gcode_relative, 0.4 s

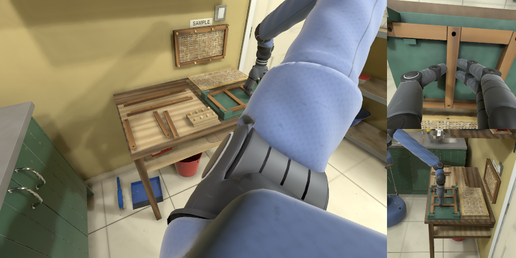R 187 -1070 42, 1 0 -100, 60 80 1, 19, tips 0 -21 176, 15 20 177, -15 20 177. Base. Head -63 42. Camera 89 -84 582, 34 -66 -67, -89 -45 0

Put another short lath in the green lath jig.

G91 G1 X0.0 Y0.1 Z1.5 A0.0 B0.0 C0.0 S25.7
M100 (thumb) 0.0 -13.3 3.8
M100 (index) 0.0 10.8 2.8
M100 (middle) 0.0 10.9 2.9
